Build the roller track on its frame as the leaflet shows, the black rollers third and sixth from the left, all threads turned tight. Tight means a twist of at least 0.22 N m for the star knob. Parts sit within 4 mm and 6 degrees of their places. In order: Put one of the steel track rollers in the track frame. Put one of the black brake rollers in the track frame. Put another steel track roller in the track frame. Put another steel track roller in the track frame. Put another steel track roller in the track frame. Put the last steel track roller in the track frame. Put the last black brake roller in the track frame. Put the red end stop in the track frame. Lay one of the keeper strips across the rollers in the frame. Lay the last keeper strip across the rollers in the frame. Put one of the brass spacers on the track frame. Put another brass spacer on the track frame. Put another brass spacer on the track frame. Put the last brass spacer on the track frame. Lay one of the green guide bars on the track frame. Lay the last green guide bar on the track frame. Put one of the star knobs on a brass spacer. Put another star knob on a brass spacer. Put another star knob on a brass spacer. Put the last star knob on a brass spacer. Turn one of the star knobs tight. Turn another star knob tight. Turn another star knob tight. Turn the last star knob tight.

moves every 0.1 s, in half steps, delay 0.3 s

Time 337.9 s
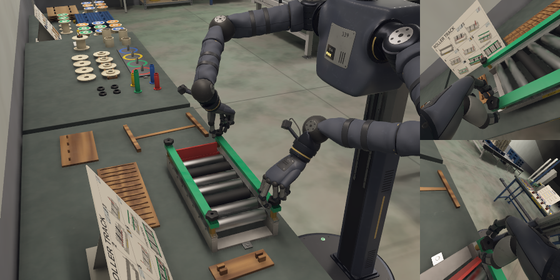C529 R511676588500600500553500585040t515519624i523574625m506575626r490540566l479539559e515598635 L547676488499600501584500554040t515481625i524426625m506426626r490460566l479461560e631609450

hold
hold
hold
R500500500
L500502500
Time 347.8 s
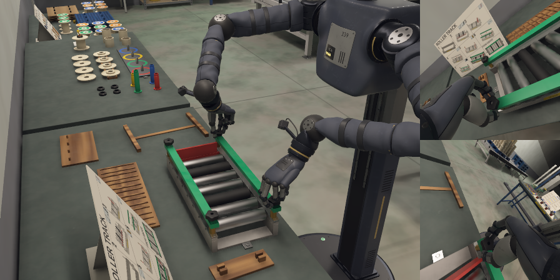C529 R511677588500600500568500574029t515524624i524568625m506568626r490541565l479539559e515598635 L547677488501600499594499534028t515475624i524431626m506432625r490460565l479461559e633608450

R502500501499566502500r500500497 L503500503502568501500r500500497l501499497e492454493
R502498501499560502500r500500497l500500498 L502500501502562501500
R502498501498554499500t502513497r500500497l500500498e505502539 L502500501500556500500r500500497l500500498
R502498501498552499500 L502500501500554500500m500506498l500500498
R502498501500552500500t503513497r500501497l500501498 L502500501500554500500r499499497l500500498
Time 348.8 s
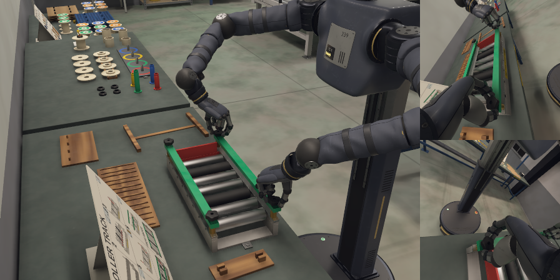C529 R511677588500600501594500467027t514525624i524567625m506567625r490541557l479540552e518601656 L546677488500600499567499426027t515474624i524431625m506432625r490459558l479460553e629594448

R502500501499598502500t503513497r499501499l500501499 L503500500500600500500
R502500501499590502500e527472558 L502500501500592500500r500498499l500499499e421508524
R500500503499580502500 L503498500500584500500
R502500501500570503500e510460525 L503498500500574500500
R502500501500560503500 L503500500498562499500
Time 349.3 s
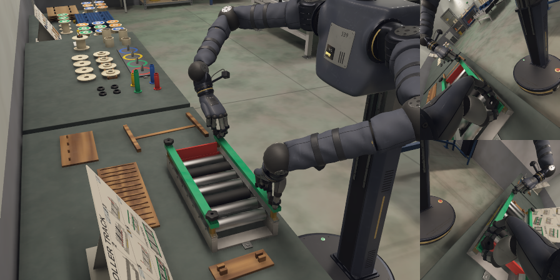C529 R510677588500600501542501409027t514525624i524567625m506567625r490542556l478542551e525598674 L546677489500600500492500400027t515474624i524432625m506433625r490458557l478459551e614598451

R504500501500554500500e511498518 L503500500498556499500
R504500501498552499500e520530526 L503498500498554499500
R504500501500558500500e527556529 L503498500498558499500
R503500500502566501500e530572524 L503500500500566500500e459492523
R503500500502572501500t505513497m500494498e529582512 L503500500500572500500
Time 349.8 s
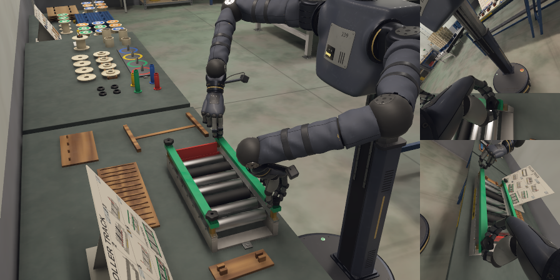C529 R510677588500600501484501401027t514525624i524567625m506567625r490543556l478542551e528592681 L546677489500600500435500424027t514475624i524432625m506433625r490457556l478458550e599600457

R503500500500584500500e524584494 L501500498500584500500
R503500500500598500500 L501500498498600499500
R503500500500594503500 L501500498498594499500
R503498497502576501500 L501498498500572500500
R503498497502548501500 L501498498500544500500e489488506
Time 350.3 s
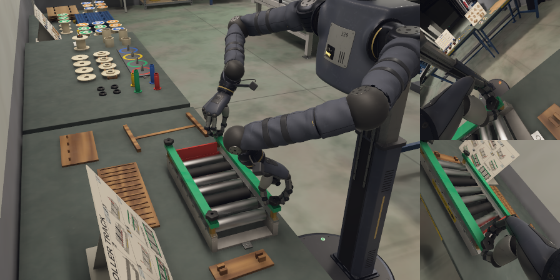C529 R510677588501600500425501434027t515525624i525567625m506567625r490543556l478542551e535610685 L546677489500600501401500485027t515475625i524432625m506433625r490457556l478458550e588598463

R503498497502520501500 L501500498500518500500
hold
hold
R503498497501498498500t502509498i499494499m500496499 L503498497500498500500t501491498i499505499m500504499
R503498497501494498500t501503500i500498500m500499500 L503496497500494500500t500497500i500501500m500501500
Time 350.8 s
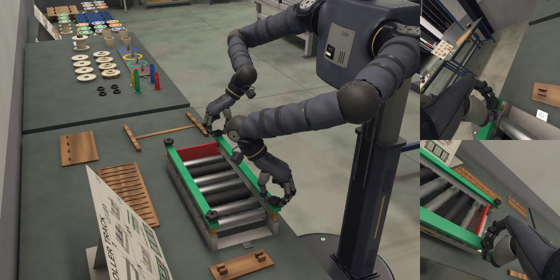C529 R510677589500600500403499476027t515525624i524567625m506567625r490543556l478542551e534621676 L546677489500600500405500532027t515475625i524432625m506433625r490457556l478458550e584595466

R503498497500486500500t500499500i500501500m500501500 L503496497500486500500t500501500i500499500m500499500
R504498498500474500500t500498500i500502500m500502500 L501498498500474500500t500502500i500497500m500498500
R504500498501454498500t500497500i500504500m500503500 L501498498500454500500t501503500i500496500m500496500
R501500498501434498500t500496500i500505500m500504500e505456539 L501500498500434500500t501504500i500495500m500495500
R499500502500420500500m500504500r500499504l500500503 L500502500500422500500m500495500r500501502l500501501e520506486
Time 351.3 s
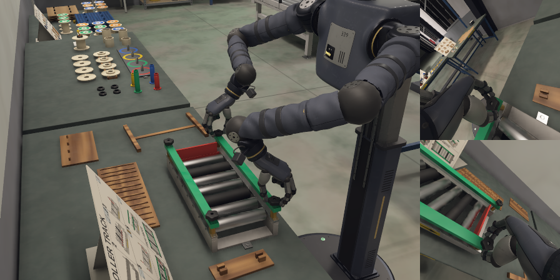C529 R510677588500600500405500468030t515524624i525568625m506569626r490543556l478542551e534620677 L547677489500600500403500524030t514477625i524431625m506432625r490457556l478458550e584595465

R500500503500414500500i499503500l500499504e499440531 L500500500500416500500r500502506l501502505
R500500503498418499500r500498507l501498506 L500498500500420500500r500502504l501503505
R499498502498428499500l501499503 L501500498502430501500r500502506l501502506
R499498502498436499500r500501503l500499502 L503502500502436501500r500501505
R499500502498438499500r500500502l500500502 L500500500500438500500l500500503
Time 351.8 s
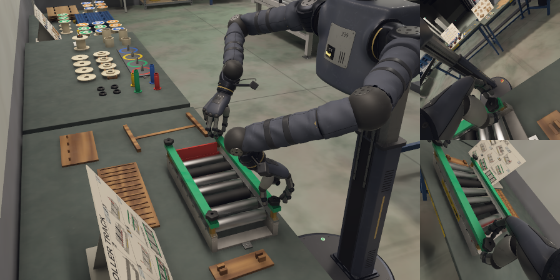C529 R511677588500600501446501416039t515520624i524574625m506574626r490542560l478541554e535609685 L547677488501600499409500459040t515481625i524426625m506426625r490459559l478460553e589597462

R497500500500436500500r500500502 L500500500500438500500t500499500e540500479
R497500500500436500500 L500498500500438500500r500500501l500500501
R500500500500432500500r500500501e480504469 L500498500502436501500l500500501
R503500500498420499500l501499501 L502500501500422503500
R501498498498406499500 L503500500499408502500e578488472
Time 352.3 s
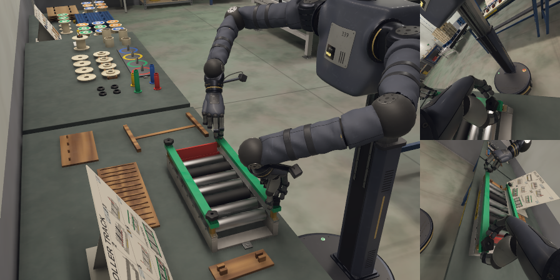C529 R511677588500600501504501400040t515519624i524574625m506574626r490541565l478540558e531601683 L547677488501600500449500414040t515481625i524426625m506426625r490460565l479461559e600599456

R501498498501398498500 L503500497500400500500
R501498498500396500500e462508413 L501500498502400501500
R501500498500408500500 L502500501502410501500
R500500500501420498500 L500500500499422502500e545474491
R500502503503428500500 L502500501499430502500
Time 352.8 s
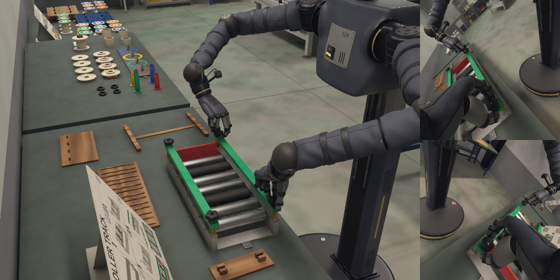C529 R511677588500600500576500435040t515519624i524574625m506574626r490541566l479539559e524605670 L547677488501600499528499404039t515480625i524426625m506426625r490460566l478461559e618597450

R499500502502436501500 L500498503499438502500
R499500502502444501500e488494453 L500500503500444500500
R500500500500446500500 L502500501502448501500e521508500
R500500500500446500500 L502500501502448501500e526524501
R500500500502442501500 L502500501500442500500e524536503
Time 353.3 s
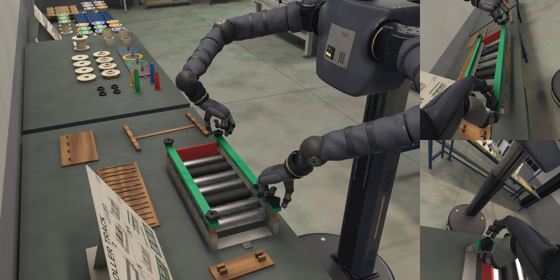C529 R511677588500600500600500499040t515519624i524574625m506574626r490541566l479539559e518605652 L547677488501600499582499443039t515480625i524426625m506426625r490460566l478461559e630592448

R500500500502438501500 L498500499500436500500e517542505
R500500500501434498500 L498500499500432500500e506548508
R500500500500420500500 L498498499499418502500
R500500500500406500500e496482465 L498498499497406500500
R500500500502414501500 L497498500499414502500e454552516
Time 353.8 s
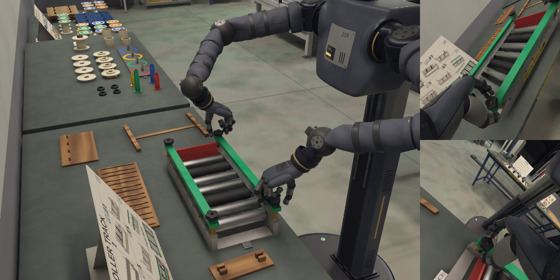C529 R511677588500600500586500552040t515519624i524574625m506574626r490541566l479539559e516604641 L547677488501600500600499493039t515480625i524426625m506426625r490460566l478461559e636598448

R500500500502432501500e495466475 L499500502499432502500
R500500500500460500500 L502502501498460499500
L500500500498484499500
hold
hold
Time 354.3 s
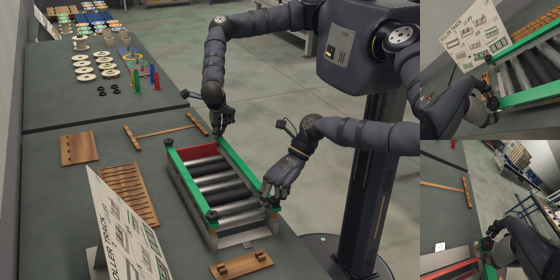C529 R511677588500600500528500596040t515519624i524574625m506574626r490541566l479539559e515597633 L547677488499600500579500562039t515480625i524426625m506426625r490460566l478461559e627611452

Rt500505500i500495500m500494500 L499502502t500494500i500505500m500505500
R500500503500502500500
R500500503500508500500t500505500i500495500m500494500e498494499 L500502500501504498500t500494500i500505500m500505500
R502500501500516500500t500501500i500495500m500494500 L500500500500512500500t500499499i500505500m500505500
R500500500500534500500t500499500i500495500m500494500 L498500499500532500500i500503500m500505500
R499500502500554500500t500501500i500499500m500499500 L498500499500554500500i499500500m500505500
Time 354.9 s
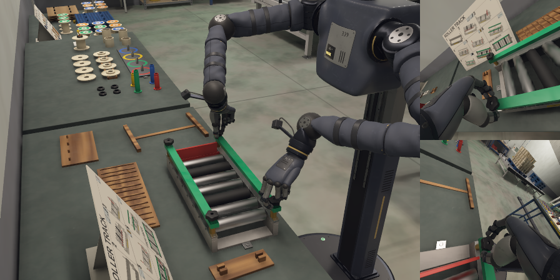C529 R511677588500600500528500596033t515523624i524571625m506570626r490541566l479539559e515597633 L547677488500600500578500563032t515477625i524430625m506429625r490460566l478461559e626612452

R500500500500578500500t501507498i500499499m500498498 L502500501501580498500t500494499i499502499m500500499
R500500500500594500500t502513497i499497498m500495497r500500497l500500497e504516532 L502500504501596498500t501489498i499505499m500501499r500500498l501499498e534442485
R500500500500584500500t502513497i499495498m500493497l501500497 L500500503502584501500t501485497i499509498m500504498r500500497e513440488
R499500502500566500500t502513498i499494499r500500497 L502500501502566501500m500506498l501499497e499450492
R500500503500558500500r500500497l501501498 L502500501502558501500r500500497e488460495
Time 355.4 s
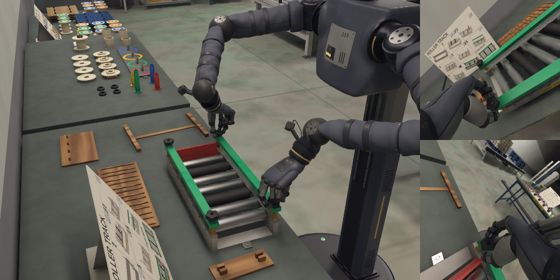C529 R511677588500600501565500576030t515523624i524568626m506568626r490541566l479539559e515599636 L546677488501600500596499527029t515477624i523431626m506434626r490460566l478461559e633607450

R500500503499556502500l500500498 L502500501500556500500t501488497r500500497l500500498
R500500503499554502500t503512497r500500497l500500498 L502500501500554500500l500500498
R500500503498552499500i499494498r500501497l500500498 L502500501500554500500r500500497l500500498
R500500503498550499500e508500542 L502500501500554500500
R500500503500554500500t504512497r500501497l500501498 L502500501501556498500r500499497l500499498
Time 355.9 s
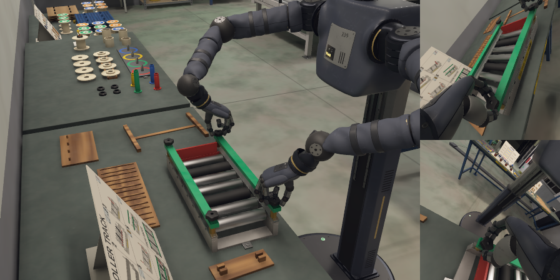C529 R511677588500600501598500521027t514525624i524568625m507566625r490540561l479540555e516602645 L546677488500600500593500463027t515474624i523431626m506433625r490460562l479460556e633594448

R500500503500566503500 L503500500501566498500e465506504
R503500503499576502500 L502500501500578500500
R502500504499586502500r500501499l500501499e523490574 L502500501500590500500i499510498r499499499l500499498
R502500504500598500500 L504500501500600500500
R503500503500600500500 L503500500500602500500
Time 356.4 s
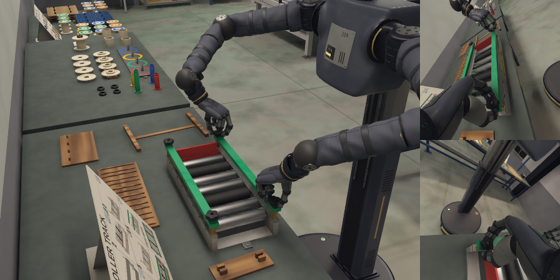C529 R510677588500600501595500468027t514525624i524568625m507567625r490541557l478541552e519602657 L546677488501600500561500421027t515474624i523431626m506433625r490459558l479459553e627594448

R503500503499592502500e531478565 L503500500500594500500r500499499e419510525
R503500503500584503500e520466544 L503500500498586499500
R503500503500574503500 L503498500498574499500
R503500503499562502500 L501498498500562500500
R506500502500554500500e511494518 L501498498500556500500
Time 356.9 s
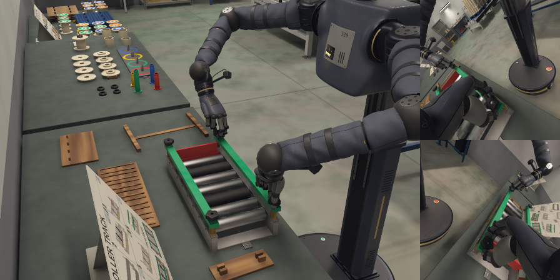C529 R510677588500600501537501407027t514525624i524568625m507567625r490542557l478541551e526599676 L546677489500600500478500402027t514474624i524431626m506433625r490458557l478458551e608598453

R507500501500554500500e518524521 L501498498498556499500
R507500501500560500500e527550527 L501500498498560499500
R506500500502566501500e530570521 L503500497499566502500
R506500500502570501500e529578509 L503498497499572502500
R506500500500584503500t504511498i498493499r500501499e525586493 L503498497500584500500t503488498r500499500
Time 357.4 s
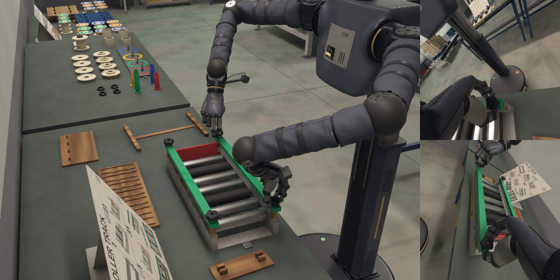C529 R510677588501600501478501402027t515525624i524568625m507567625r490542557l478542551e530596683 L546677489500600501426501432027t514474624i524431626m506433625r490458556l478458551e595599459

R504500498500596503500 L501500498500596500500e463482524
R504500498500586503500 L501500498499584502500
R504500498502564501500 L500500497498562499500
R503500497502534501500 L500500497498534499500
R503500497502512501500
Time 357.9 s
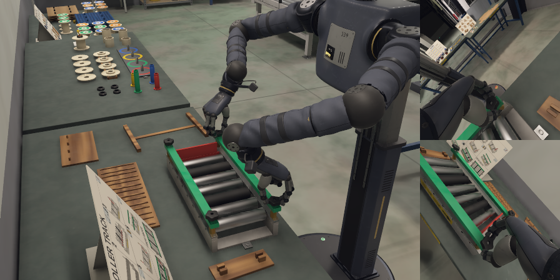C529 R510677589501600500418501443027t515525624i524569625m506567625r490543556l478542551e536616683 L546677489500600501400500500027t514475624i523432626m506433625r490457556l478458551e585596465

hold
hold
R504500495503496500500t501509498i500494499m500496499 L500498497t503490498i500506498m500503499
R505500494503494500500t500503500i500498500m500498500 L501496496t501497500i500502500m500501500
R505500494500486500500t500499500i500501500m500501500 L501496496502488501500t500501500i500499500m500499500
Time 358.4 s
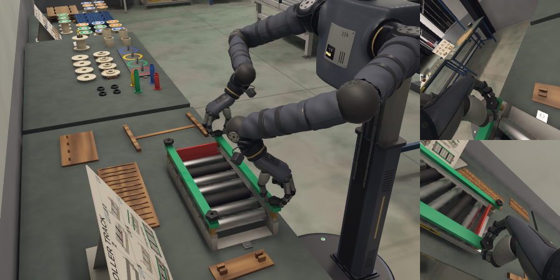C529 R510677589500600499405500470027t516525624i523569625m506567625r490543556l478542551e535622678 L547677489501600500405501530027t514475624i523432626m506434625r490457556l478458551e583595466

R504500495500472500500t500498500i499502500m500502500 L501498496502472501500t500502500i499498500m500498500
R504500495500452500500t501497500i499504500m500503500 L501500498500452500500t500503500i499496500m500497500
R503498497500434500500t501495500i500504500m500503500 L500500500500434500500t500504500i500495500m500496500e514508491
R502498501501418498500t500496500m500505499r500498504l500499501 L502500501500420500500t501504500i500495500m500495500r500502503l500502504
R500500503500408497500r500499504l501498505e490430523 L502500501500412500500t501502500r500503504l500501503
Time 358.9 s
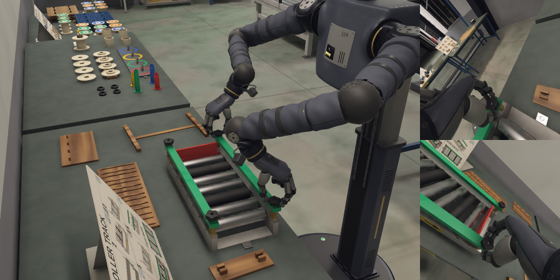C529 R511677588500600501410500455032t515523624i523570626m506570626r490543556l478542551e536619681 L547677488500600500401500517032t513478625i523431626m506431625r490457556l478458551e585596465

R499498502498414499500m500502500r500498507l500499504e475414505 L500500500500418500500m501498500r500502506l501502506
R497496500497430500500t499500500l500499503e470418489 L498500499502430501500r500500504l500500503
R497498500497438500500r500500503l500500502e470434479 L501502498502440501500r500500503l500500503
R496498502498442499500r500500502 L501500498500444500500i501501500m500499500r500500502l500500502
R496498502500442500500r500500502l501500502 L502498501500442500500r500500502
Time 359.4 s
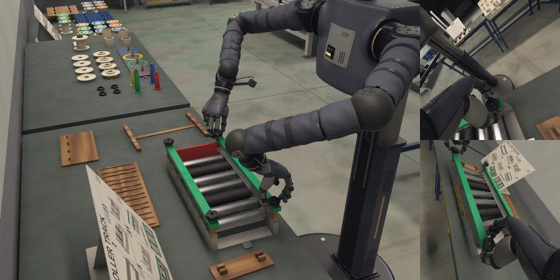C529 R511677588501600502459502409040t516519624i523575626m506575625r490541560l478540555e533605685 L547677488501600499412500452040t514481625i523425626m506426625r490460560l478460555e591598461

R499500502500436500500e484504476 L500498503502440501500r500500502e547494477
R503500500498432499500r500500502l500500502 L500500500500438503500r500500502l501500501
R501498498498430499500 L501500498499434502500
R501500498500412500500e474520445 L501500498500416500500
R501500498500394500500 L501500498500398500500l500501501
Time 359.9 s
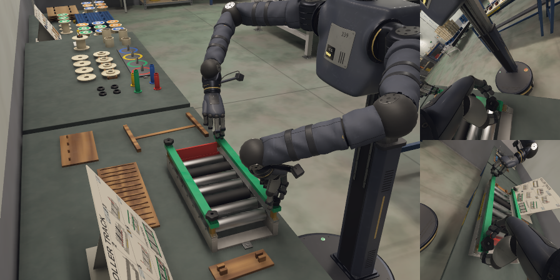C529 R511677588500600501515501401040t515519624i524574626m506574625r490541565l479540558e528596679 L547677489501600500452500412040t514481625i524426626m506425626r490459565l478460558e601599455

R501500498501388498500l501499501e463512409 L501500498502394501500t501500500e588482479
R501500498501392498500 L503500500500396503500
R498498499500412500500 L502500501500414503500e555472489
R499500502500434500500 L500498503502436501500
R499502504502444501500e487490448 L499498502500448500500
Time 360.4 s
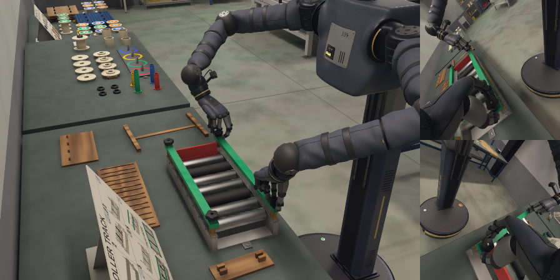C529 R511677588500600500585500447040t515519624i524574626m506574625r490541566l478539559e521601663 L547677488501600500532499405040t514481625i524426626m506425626r490460566l479461560e621596449

R500502503503448500500 L502500501500450500500
R498498499502448501500 L502500501500450500500e520498499
R501500498502448501500 L502500501500450500500e524518500
R500500500502448501500 L502500501500450500500e523528501
R500500500500448500500 L500500500500448500500e521534503
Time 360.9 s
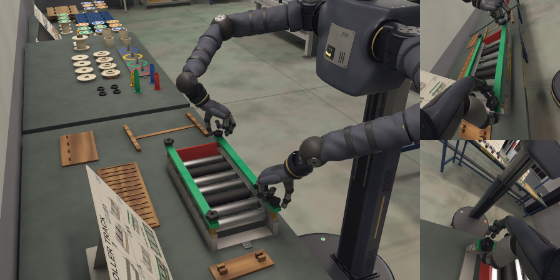C529 R511677588501600500600499510040t515519624i524574626m506574625r490541566l479539560e516601647 L547677488501600500582499443040t515481625i524426626m506425626r490460566l479461560e630591448

R500498500500446500500 L497500500499446502500e514538505
R500500500500432500500 L498500499497432500500e506552508
R500500500500414500500 L498498499499416502500e494564513
R500500500501414498500 L498498499499414502500
R500500500503430500500 L500500500500428500500
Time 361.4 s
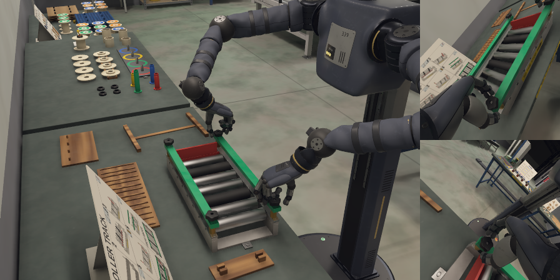C529 R511677588500600500582500557040t515519624i524574626m506574625r490541566l479539560e515599638 L547677489501600500599499487040t515481625i524426626m506425626r490460566l479461560e635598448

R500500500502454501500 L499500502500452500500
R500500500500480500500
R502500501 L499500502498494499500
hold
hold
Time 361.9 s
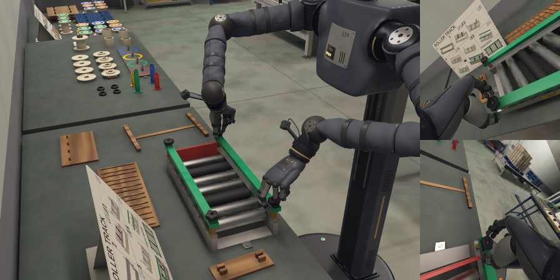C529 R511677588500600501530499595040t515519624i524574626m506574625r490541566l479539560e515596632 L547677488500600501586500551040t515481625i524426626m506425626r490460566l479461560e630610451

L500500500500502500500
hold
hold
R497500503t500505500i500494500m500495500 L502500501t500494500i500507500m500506500
R495500503500502500500 L500500503500502500500
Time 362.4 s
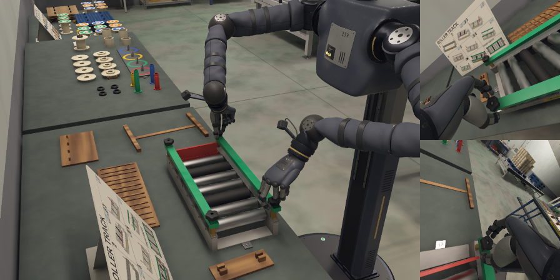C529 R511677588500600501528499596040t515519624i524574626m506574625r490541566l479539560e515596632 L546677488500600500585500552040t515481625i524426626m506425626r490460566l479461560e629611451

R496500502499508502500t500505500i500494500m500495500 L500500503500508500500t500494500i499507500
R500500500500514500500t500504500i500494500m500494500 L500500500500516500500t500495500i499505500m500506500
R502500501500532500500t500499500i500494500 L500500500500532500500t500500499i500502500m500506500
R502500501500552500500t500503499i500498499m500498499e501508511 L500500500500552500500t500498499i500504499m500501499
R500500500500570500500t501509498i499497498m500497498r500500498l500501498 L502502501500570500500t500492498i500506498m500501498r500500499l500500499
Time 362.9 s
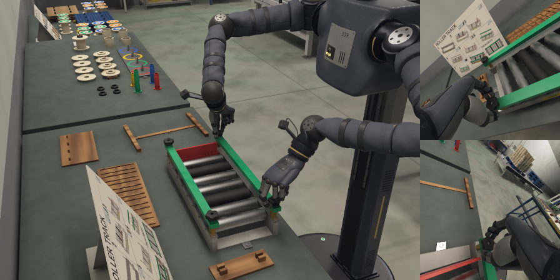C529 R510677588500600500532500595030t515523624i524568626m506569626r490541566l479539560e515596632 L546677489500600500587500549030t515477625i524432626m506431626r490460566l479461560e630611451

R501500498500580500500t502514497i499496498m500495497r500500497l500500497 L503502503501580498500t501487498i499508498m500503498r500500497l501500497e518450489
R501500498499580502500i499495498l501500497 L503500503503580500500t501485497i499509498m500505499e499438489
R500498500499568502500i499494499m500493498r500500497l501500497 L502500501502568501500i498510498m500506499r500500497l501499497e485446492
R500498500498556499500i499493499r500500497 L502500501502556501500m500506498r500500497l501500497e480460496
R500498500498552499500l500500498 L502500501500552500500
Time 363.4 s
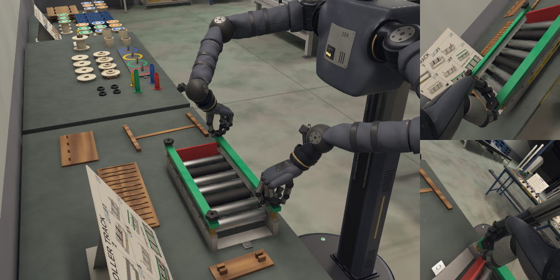C529 R510677589500600501579499562027t515525624i524567625m507568625r490541564l479539558e515599636 L546677489501600499600499493027t515475624i524432626m506432625r490460564l479461558e636603449

R500498500499552502500r499500497l500500498 L501500498500552500500t503486497r500500497l500500498
R500500500499554502500e505498539 L501500498500554500500e476494500
R500500500500556500500r500500497l500501498 L503500500500556500500i499510497r500499497l500500498
R500498500500558500500 L503500500501558498500
R498498499499558502500 L502500501501560498500t501487497r500499498l500499498e463510505
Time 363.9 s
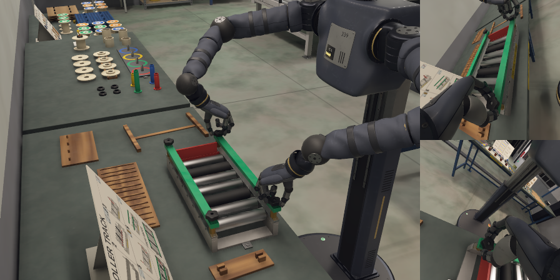C529 R510677589500600500599500512027t515525624i524566626m507568625r490540560l479539554e517602646 L546677488500600500583500444027t515475624i524432626m506433625r490460560l479461554e631593448

R498500499499576502500r500501498l500501499 L502500501500578500500
R500500500499600502500e525492583 L503500500500602500500r499499499
R499500502499612502500 L503500500500612500500
R497500500499614502500t500512497r499501499l500501499 L502500501500612500500r499499499l500499499e406510529
R499498502499598502500 L502498501500598500500
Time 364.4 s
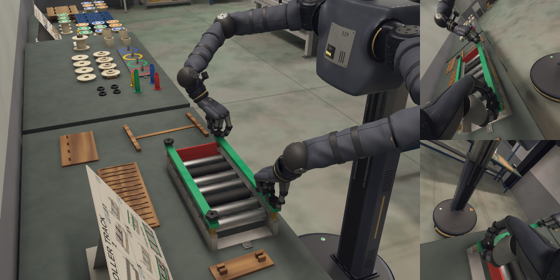C529 R511677588500600501587500450027t516525624i524567626m507568625r490541557l479541552e520602660 L546677489500600500533500406027t515475624i524432626m506433625r491459557l479460552e622595449

R499498502499574502500e518468540 L501498498498574499500
R497500500500560503500 L501498498500560497500
R497500500500556503500 L501498498498556499500
R499498502500554500500e510490516 L501498498500554500500
R499500502500554500500e516518522 L501498498500552500500e464494519
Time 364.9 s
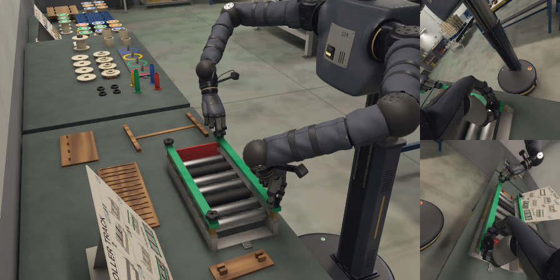C529 R511677588501600501512501401027t516525624i524567626m507568625r490542556l478542551e527595679 L546677489500600500444500417027t515475624i524433626m506433625r490458556l478459551e599598456

R500500500502554501500e523542525 L501498498498552499500
R500498500502554501500e526556522 L500498500498554499500
R500500500502558501500e527564515 L500498500500558500500
R499500502502574501500e527578502 L501498498500572500500
R499500502500590503500 L501498498500588500500
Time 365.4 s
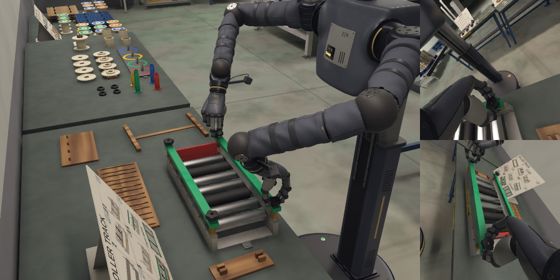C529 R511677588501600501467501406027t516525624i524566626m507568626r490542556l478542551e531598684 L546677489500600500413500450027t514475624i524433626m506433625r490458556l478459551e592598460

R499498502500588503500 L500498500498584499500
R499498502500572503500 L500498500498568499500e481484513
R499498502502546501500 L501498498500544500500
hold
R499498502500504500500 Lt503486497m500504499r500499499l500499500
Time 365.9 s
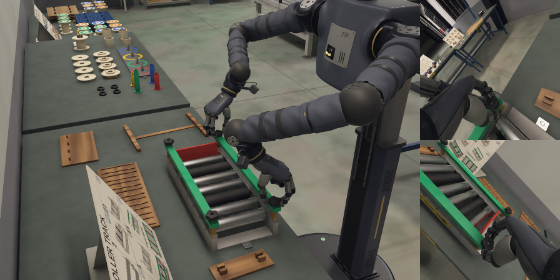C529 R511677588500600500413500450027t516525624i524566626m507568626r490542556l478542551e535616682 L547677489500600500402500518027t515475625i524433626m506433625r490458556l478459551e585596465

L500498500
Rt499511497i499494498r500501500 Li499509498
Rt499505499i500497499m500497499 Lt501494499i499504499m500502499
R500498503503496500500t500499500i500501500m500501500r500499500 L501498498499496502500t499500500i500499500m500500499r500501500l500501500
R500496503503488500500t500499500i500502500m500502500r500499500 L501498498499488502500t500502500i500498500m500498500
R502498501500478500500t500498500i499503500m500503500 L500498500500478500500t500503500i500497500m500497500
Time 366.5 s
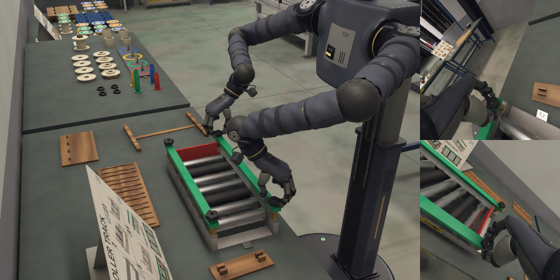C529 R510677588500600500407500463027t516525624i524566626m507568626r490542556l478542551e535620679 L547677489500600500405500532027t515475625i524433626m506433625r490457556l478458551e583594466

R503500500498460499500t500497500i500504500m500504500 L500498500500460500500t501503500i500496500m500496500
R502500501500440500500t499495500i500507500m500505500r500499502l500499502 L500500500500440500500t501505500i500494500m500495500r500501502l501501502
R500500500500430500500t499497500i500505500r500499503l500499503 L502502501500420500500t500502500m500496500r500501506l501501503e520510486
R501500498500428497500r500499507l501498506 L502500501500404500500i500498499r500501505l501502504
R501498498500428497500m499500500 L500500500502396501500m500499500l501501505
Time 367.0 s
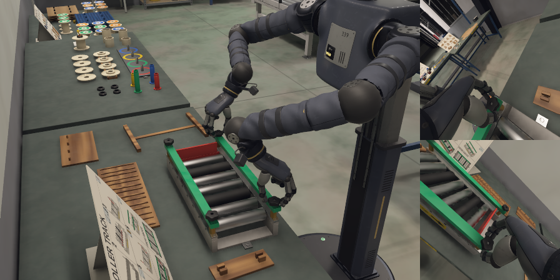C529 R511677589500600500414500448034t516522624i524570626m507571626r490541556l478542551e535617682 L546677489500600500401500515034t515479625i524429626m506430625r490458556l477459551e584595465

R500498500498428499500r500500504l500500503 L500500497502394501500r500500502e557508465
R500498500497430500500i500499500r500500502l500500502e481460491 L501500498502396501500r500500502l500500503
R500498500498434499500r500500502l500500502 L500498500502400501500r500500502l500500502
R498498499498434499500r500500502 L502500501502400501500r500500502e578496465
R498500499498432499500 L502500501500396500500r500500502l501500502
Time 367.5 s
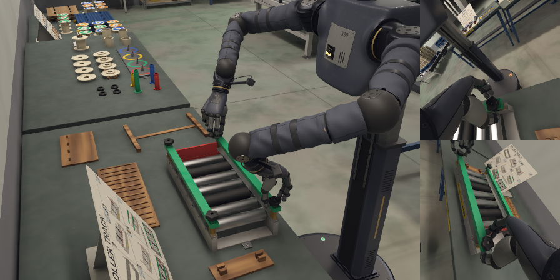C529 R511677589500600501464502407041t515519624i524575626m506574626r490540563l478540557e535607686 L547677488500600499425500434040t515481625i524426625m506426625r490459562l479461557e594598459

R500498500500430500500r500500501 L500498500499394502500r500500502
R503498500500428500500l501499501 L500498500500394503500e591482476
R501498498498434499500 L502498501500402503500
R500500500498446499500 L502500501500420503500e552474489
R500502500500456500500 L500500503500434503500
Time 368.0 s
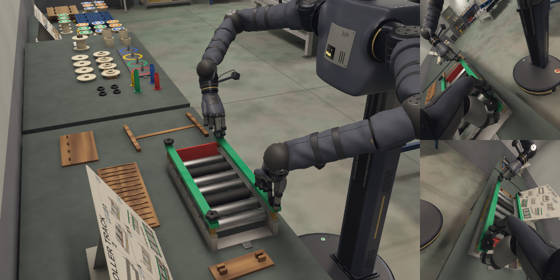C529 R510677589500600501527501404040t515519624i524574626m506574626r490540566l478540559e530604680 L546677488501600499512499401040t515481625i524426625m506426625r490459565l479461560e616597450

R497502500500460500500 L499498502500438503500
R500500500500464500500 L502498501502444501500
R500498500500466500500e485496471 L503500503502448501500e520500499
R500500500502466501500 L503500503500450500500e520520502
R500500500502468501500 L499500502500450500500
